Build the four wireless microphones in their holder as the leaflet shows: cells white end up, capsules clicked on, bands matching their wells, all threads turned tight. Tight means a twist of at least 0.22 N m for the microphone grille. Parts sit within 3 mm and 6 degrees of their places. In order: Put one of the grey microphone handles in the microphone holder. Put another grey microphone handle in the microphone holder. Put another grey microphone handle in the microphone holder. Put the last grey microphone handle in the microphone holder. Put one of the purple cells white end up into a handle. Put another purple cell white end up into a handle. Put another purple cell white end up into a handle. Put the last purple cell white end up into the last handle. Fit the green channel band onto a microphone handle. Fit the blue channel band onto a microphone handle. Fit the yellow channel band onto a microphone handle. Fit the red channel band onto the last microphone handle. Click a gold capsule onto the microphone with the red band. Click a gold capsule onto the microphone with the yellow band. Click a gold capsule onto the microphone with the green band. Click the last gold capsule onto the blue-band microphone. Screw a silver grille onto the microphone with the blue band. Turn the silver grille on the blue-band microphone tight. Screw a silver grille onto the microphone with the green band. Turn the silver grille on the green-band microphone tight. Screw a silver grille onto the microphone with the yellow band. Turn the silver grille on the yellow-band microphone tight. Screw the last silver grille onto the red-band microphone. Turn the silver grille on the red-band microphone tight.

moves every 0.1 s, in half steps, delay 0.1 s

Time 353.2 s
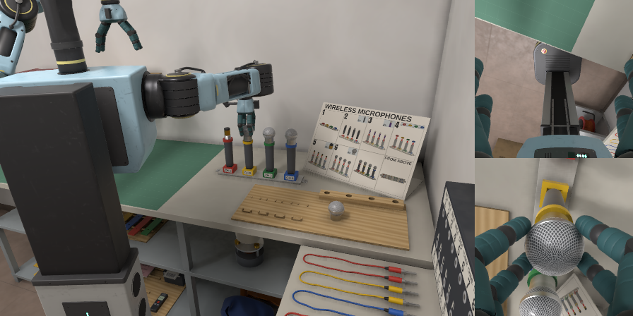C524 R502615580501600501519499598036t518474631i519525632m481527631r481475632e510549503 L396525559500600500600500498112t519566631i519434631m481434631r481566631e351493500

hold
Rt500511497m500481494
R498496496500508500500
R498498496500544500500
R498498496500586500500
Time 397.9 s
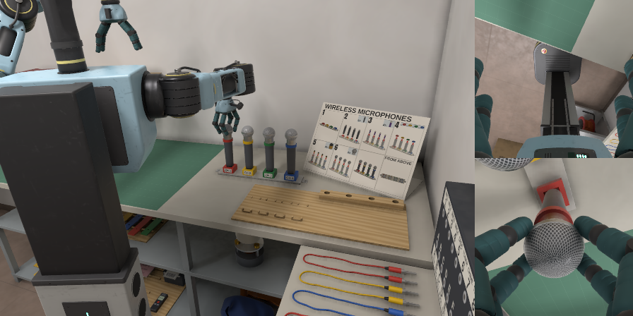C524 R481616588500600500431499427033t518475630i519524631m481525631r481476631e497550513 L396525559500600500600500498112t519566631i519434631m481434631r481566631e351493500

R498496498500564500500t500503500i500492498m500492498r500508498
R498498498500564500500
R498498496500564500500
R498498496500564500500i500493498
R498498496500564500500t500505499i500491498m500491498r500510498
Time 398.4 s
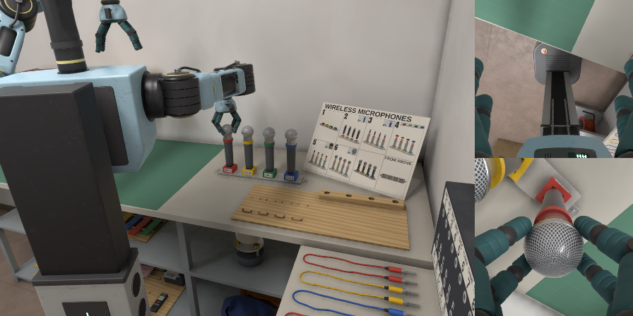C524 R481616588499600500405499469033t518474631i519524631m481525631r481476631e497550513 L396525559500600500600500498112t519566631i519434631m481434631r481566631e351493500

R498498498500564500500t500506498i500490497m500489497r500511497
R498496498500562500500t500508498i500489497m500488497r500512497
R498496498500550500500
R498498496500498500500
hold
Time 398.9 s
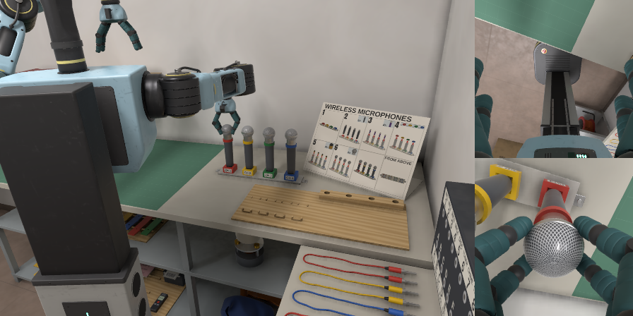C524 R481616588499600500401499511032t519475630i519524630m481524630r481477631e497550513 L396525559500600500600500498112t519566631i519434631m481434631r481566631e351493500

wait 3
Rt499505499m500490497r501510497
Rt500502500i500495499m500496499r500505499
Rt500499500i500501500m500501500r500499500
Rt500498500i500503500m500503500r500498500
Rt500496500i500505500m500505500r500496500
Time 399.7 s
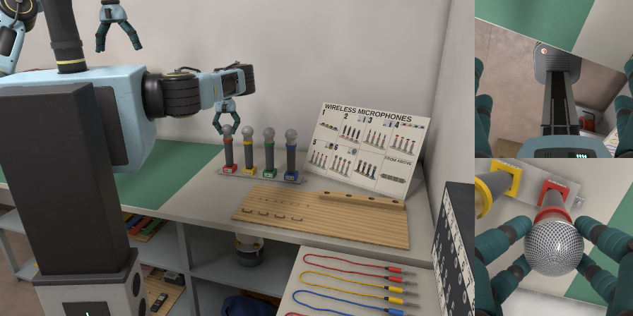C524 R481616588499600500400499501035t519474631i519525631m481525630r481475631e497550513 L396525559500600500600500498112t519566631i519434631m481434631r481566631e351493500

Rt500493500i500507500m500507500r500492500
Rt499493500i500507500m500507500r500492500
Rt499496500i500504500m500504500r500495500
hold
Rt500501500
R498496498
R498484498
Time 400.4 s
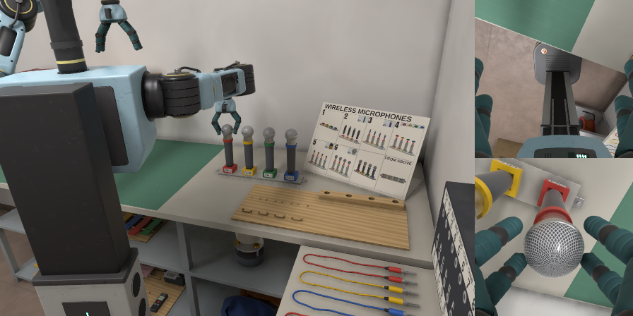C524 R481616588499600500400499501049t518467631i519532631m481532630r481467631e497550513 L396525559500600500600500498112t519566631i519434631m481434631r481566631e351493500

R498468496
R498450496
R498436496t500499500i500501500
R489428493
R477428486t500497500i500503500m500503500r500498500
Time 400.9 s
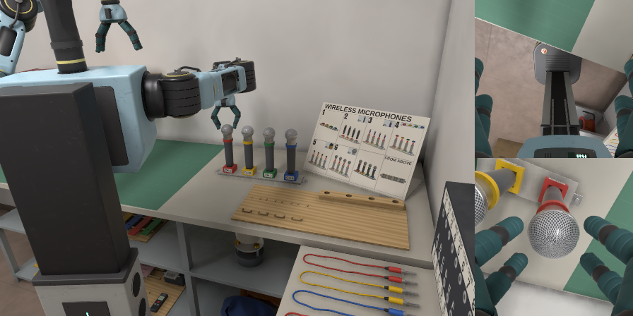C524 R481608588499600500400499501049t519468631i519532631m481532630r481467631e498547513 L396525559500600500600500498112t519566631i519434631m481434631r481566631e351493500

R451436477r500497500
R426450465
R405462455t500497500i500503500m500504500r500496500
R397468452
R399472454t500496500i500504500m500504500r500496500
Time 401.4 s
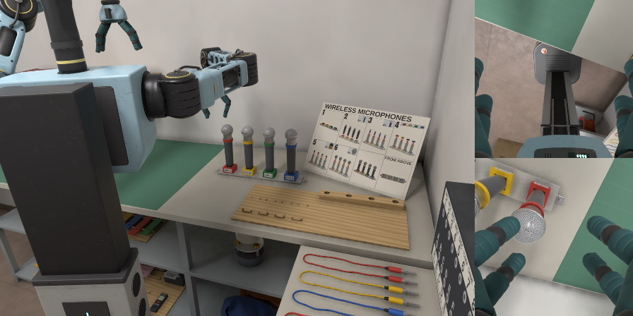C524 R470596583500600500400500502055t519464631i519535631m481535630r481465631e500542512 L396525559500600500600500498112t519566631i519434631m481434631r481566631e351493500

R407474457t500498500r500498500
R424478463t500498500i500503500m500503500r500497500
R443484471
R466492481
R483496492
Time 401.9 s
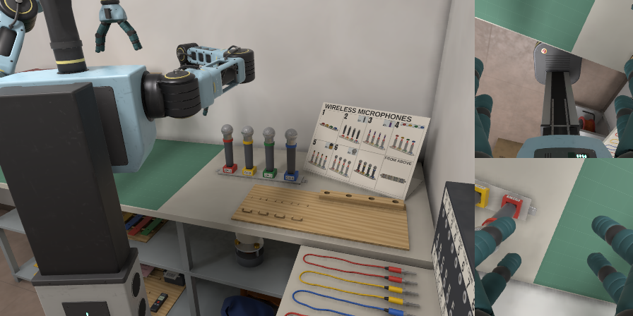C524 R451590574500600500400500502062t519461631i519539631m481539630r481461631e498540513 L396525559500600500600500498112t519566631i519434631m481434631r481566631e351493500

R494498497
hold
hold
hold
hold
